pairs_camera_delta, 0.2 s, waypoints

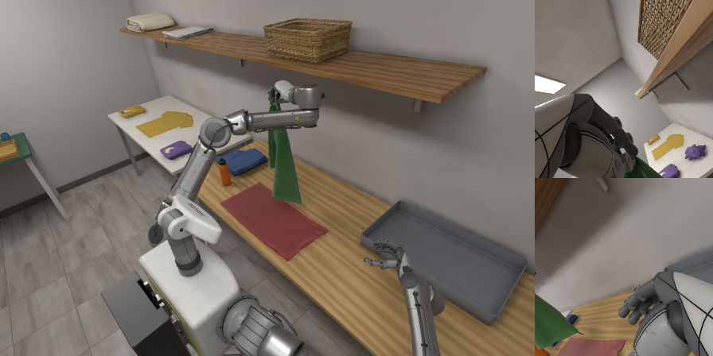R 373 261 1037, -70 -7 71, 64 -49 59, 63, tips 12 11 134, 25 90 135, 7 91 135, -11 91 131. L 42 -316 1211, -31 31 90, 49 86 -13, 0, tips 19 -50 132, 27 -61 136, 6 -61 135, -11 -54 132. Base. Camera 1131, -9 -81 -58

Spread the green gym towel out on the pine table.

R: position x=+0 y=+0 z=+0 grip=+1 thumb thumb_x=+0 thumb_y=+0 thumb_z=+0 index index_x=+0 index_y=-1 index_z=+0 middle middle_x=+0 middle_y=-1 middle_z=+0 ring ring_x=+0 ring_y=-1 ring_z=+0 | L: position x=+21 y=+10 z=-18 rotation rx=+0.1 ry=-1.8 rz=-1.1 thumb thumb_x=+2 thumb_y=-24 thumb_z=-12 index index_x=-5 index_y=+19 index_z=-8 middle middle_x=+0 middle_y=+10 middle_z=-5 ring ring_x=+0 ring_y=+0 ring_z=+0 | base forward=+0 left=+23 turn_left=+0.2
